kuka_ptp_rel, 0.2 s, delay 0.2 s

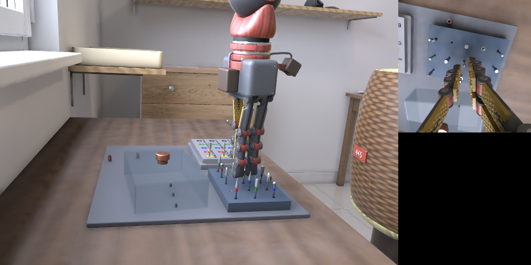R joints -22 22 37 100 -6 24 1, 483 175 64, -2 -5 -100, -44 90 -4, 13. Torso joints 251. Camera 546 726 251, 2 -97 -24, -100 -4 6

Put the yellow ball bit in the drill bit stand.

PTP_REL {A1 0.02, A2 0.10, A3 0.01, A4 -0.08, A5 0.00, A6 -0.02, A7 -0.02}
